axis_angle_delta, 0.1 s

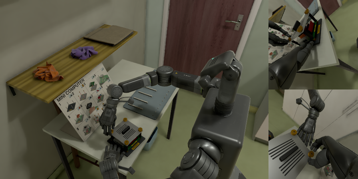R 507 78 101, 0 0 -100, -14 99 0, 30, tips 15 24 125, 24 69 125, 6 69 125, -10 40 66, -21 39 60. L 426 195 -10, 20 0 -98, -35 93 -7, 30, tips 55 -104 74, 27 -144 97, 4 -154 102, -18 -145 97, -40 -123 85. Base. Camera 43 653 990, 37 -67 -64, -87 -49 0

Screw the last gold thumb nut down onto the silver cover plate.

right position: 0.0 0.0 -0.1; rotation: -0.14 0.04 -0.99 0.5; gripper: 2.3; thumb: 0.0 0.6 0.0; index: 0.0 -0.4 0.0; middle: 0.0 -0.5 0.0; ring: 0.0 0.0 0.0; little: 0.0 0.0 0.0
left position: -0.4 0.5 -1.3; rotation: 0.89 0.46 -0.03 4.6; gripper: 1.5; index: 0.2 1.0 1.0; middle: 0.2 1.3 1.3; ring: 0.0 0.0 0.0; little: 0.0 0.1 0.0
base: 0.0 0.0 0.0
